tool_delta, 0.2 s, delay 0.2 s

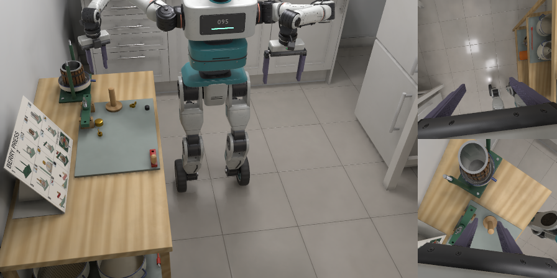R -492 1141 1799, -1 100 0, 85 0 52, 55. L 309 1019 1541, 0 100 0, -99 0 -16, 128. Base. Camera 1354, 1 66 75, 100 -1 0

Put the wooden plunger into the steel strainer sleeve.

R443523550500499488500 L500500500
